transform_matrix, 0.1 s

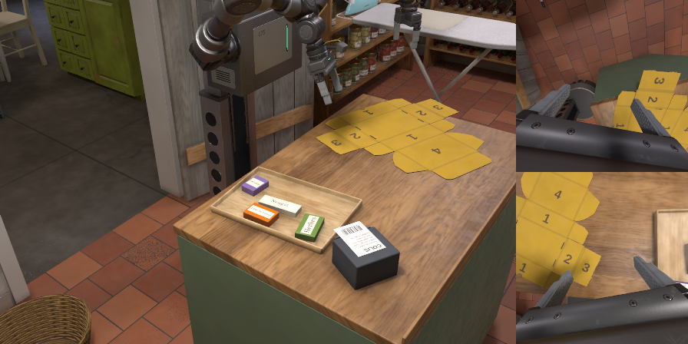R 477 -132 219, 38 7 -92, 32 -95 6, 110. L 405 482 197, 0 0 -100, 88 -47 0, 110. Base. Camera 1315 -1429 920, -56 63 -54, 76 65 -4
right matrix: 0.870 0.317 0.378 0.477 0.316 -0.946 0.066 -0.132 0.379 0.062 -0.923 0.219; gripper: 0.110
left matrix: 0.468 0.884 0.000 0.405 0.884 -0.468 -0.003 0.482 -0.003 0.001 -1.000 0.197; gripper: 0.110
base: 0.000 0.000 0.000

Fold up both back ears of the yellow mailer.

right matrix: 0.876 0.178 0.448 0.481 0.179 -0.983 0.042 -0.164 0.448 0.043 -0.893 0.217
left matrix: 0.468 0.884 0.000 0.405 0.884 -0.468 -0.003 0.482 -0.002 0.001 -1.000 0.198
